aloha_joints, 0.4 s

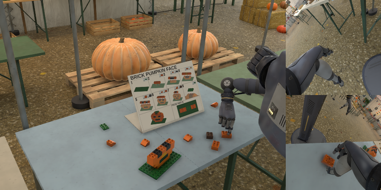R joints -59 19 52 115 86 -94 -111, 73 -419 846, 0 0 -100, 23 97 0, 33, tips 15 14 124, 15 80 125, 6 44 74, -10 40 66, -22 39 60. L joints -60 6 6 136 6 -43 6, 186 249 795, -6 -2 -100, -100 -6 6, 96, tips 15 12 123, 21 -106 124, 4 -106 125, -13 -107 122, -28 -104 102. Torso joints 769. Base. Camera 638 711 1676, -10 -87 -48, -99 11 2
[-1.046, 0.102, 0.097, 2.376, 0.100, -0.751, 0.097, 1.00, 0.015, 0.012, 0.123, 0.021, -0.106, 0.124, 0.004, -0.106, 0.125, -0.013, -0.107, 0.122, -0.028, -0.104, 0.102, -1.026, 0.331, 0.899, 2.014, 1.507, -1.641, -1.930, 0.34, 0.015, 0.014, 0.124, 0.015, 0.080, 0.125, 0.006, 0.044, 0.074, -0.010, 0.040, 0.066, -0.022, 0.039, 0.060, 0.769, 0.000, 0.000, 0.000]

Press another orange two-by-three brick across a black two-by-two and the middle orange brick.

[-1.047, 0.102, 0.098, 2.375, 0.101, -0.750, 0.097, 1.00, 0.015, 0.012, 0.123, 0.021, -0.106, 0.124, 0.004, -0.106, 0.125, -0.013, -0.107, 0.122, -0.028, -0.104, 0.102, -0.994, 0.334, 0.851, 1.963, 1.471, -1.612, -1.957, 0.22, 0.015, 0.022, 0.125, 0.015, 0.071, 0.126, 0.006, 0.044, 0.074, -0.010, 0.040, 0.066, -0.022, 0.039, 0.060, 0.769, 0.000, 0.000, 0.000]
